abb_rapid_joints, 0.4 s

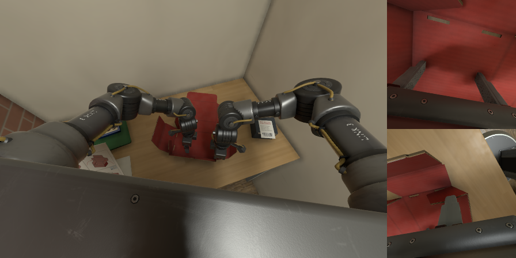R joints 73 9 -112 104 -70 -22 95, 378 -74 883, 0 0 -100, -100 1 0, 0. L joints 62 8 -107 73 -62 -20 64, 456 83 795, 0 0 -100, 100 -1 0, 100. Torso joints 886. Base. Head 8 60. Camera 113 9 1565, 49 7 -87, 14 -99 0
T_ROB_R: MoveAbsJ [73.2,8.5,-112.5,103.7,-69.5,-21.7,95.3], vmax, fine, tool0;
T_ROB_R: g_MoveTo 0.0;
T_ROB_L: MoveAbsJ [62.3,8.0,-106.7,73.4,-62.3,-20.5,64.0], vmax, fine, tool0;
T_ROB_L: g_MoveTo 100.0;
Set_torso [885.7];
Set_base [0.0,0.0,0.0];
Set_head [7.8,60.3];

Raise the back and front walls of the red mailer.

T_ROB_R: MoveAbsJ [73.8,9.1,-111.7,100.6,-69.0,-20.1,91.7], vmax, fine, tool0;
T_ROB_L: MoveAbsJ [61.6,7.8,-107.2,72.2,-61.1,-20.6,62.9], vmax, fine, tool0;
T_ROB_L: g_MoveTo 100.2;
Set_torso [884.8];
